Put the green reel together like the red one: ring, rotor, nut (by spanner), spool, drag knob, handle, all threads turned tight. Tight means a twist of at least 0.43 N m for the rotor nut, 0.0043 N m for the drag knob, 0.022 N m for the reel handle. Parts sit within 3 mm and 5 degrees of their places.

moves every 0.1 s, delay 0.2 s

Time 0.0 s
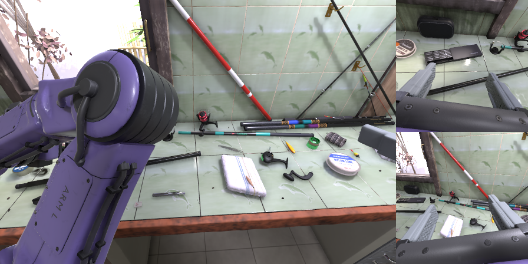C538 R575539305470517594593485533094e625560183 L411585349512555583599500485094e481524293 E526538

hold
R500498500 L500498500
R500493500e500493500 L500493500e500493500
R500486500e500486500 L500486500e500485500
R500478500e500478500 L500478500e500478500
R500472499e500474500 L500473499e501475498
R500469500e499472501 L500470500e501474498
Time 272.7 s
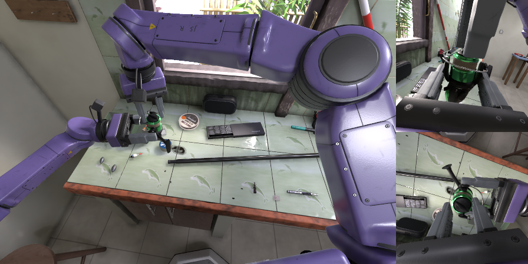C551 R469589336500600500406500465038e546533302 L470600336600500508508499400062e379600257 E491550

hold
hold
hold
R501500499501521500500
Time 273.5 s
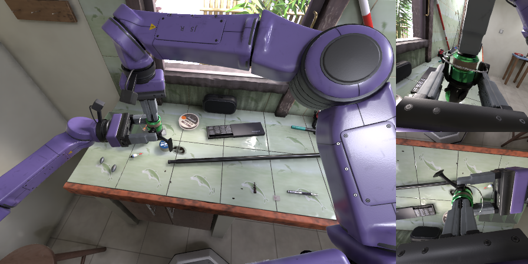C551 R469589336500600500400500497006e546533301 L471600336600500508508499400062e379600257 E491550

R500500500500562500500
R500500499500562500500
R501500500500562499500
R501500500500562499500
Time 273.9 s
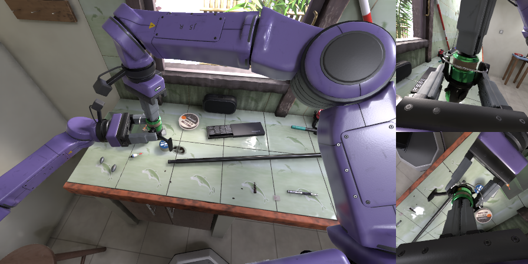C551 R469589336499600500427500568006e546531300 L471600336600500508508499400062e379600257 E491550

R500500500500562500500
R500500500501562500500e498494495
R500500500501562500500
R501500499500562500500
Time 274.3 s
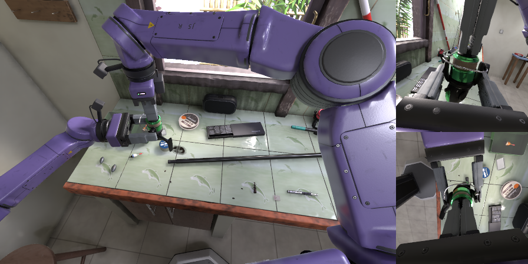C551 R469589336500600500496500600006e545531300 L471600336600500508508499400062e379599257 E491550

R501500499500562500500
R501500500500561500500
R500500500500561500500e496494494
R500500500501562500500
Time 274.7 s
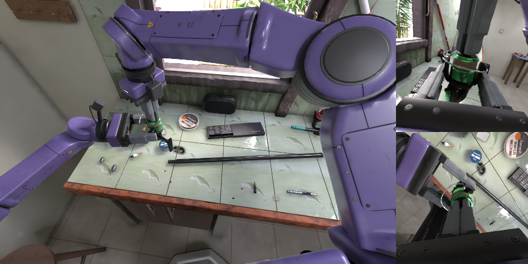C551 R469589336500600500568500573006e544529298 L471600336600500508508499400062e379599257 E491550

R500500500501562499500
R500500500500562499500
R501500500500558500500
R501501500500540500500
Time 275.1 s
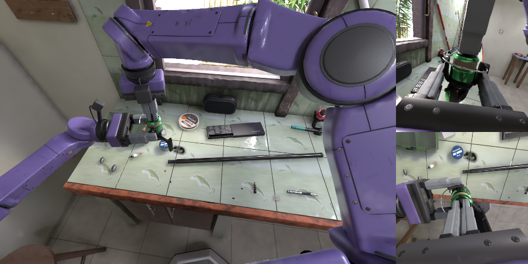C551 R469589336500600500600500495006e543527296 L470600336600500508508499400062e379600257 E491550

R501500500501520500500
hold
hold
hold
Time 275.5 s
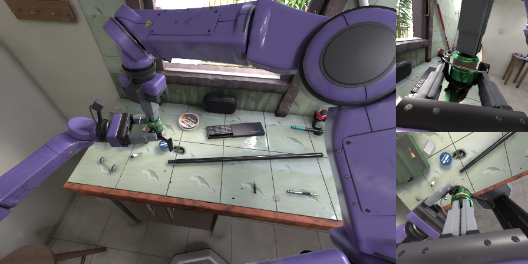C551 R469589336499600500592501460006e543526295 L471600336600500508508499400062e379600257 E491550

R500500500500501499500
R500500500500503499500
R500500500501505499500
R500500500501506499500
R501500500501506499500
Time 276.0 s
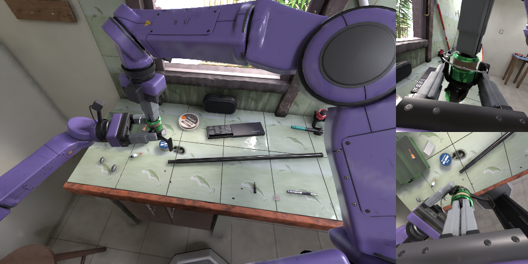C551 R469589336500600500591500458006e542526295 L470600336600499508508499400062e379600257 E491550

R501500500500507500500
R501500500500507500500
R501500500500506500500
R500499499500504500500
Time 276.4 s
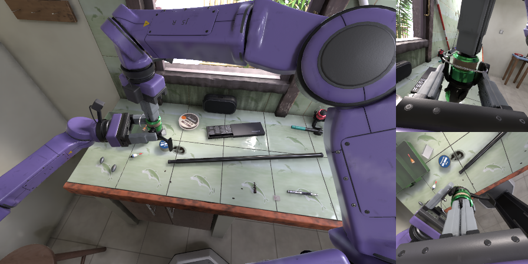C551 R469589336500600501587500451006e542526295 L471600336600500508508499400062e379600257 E491550

R500499499500503500500
R500500500500503500500
R500500500
R500500500500502500500
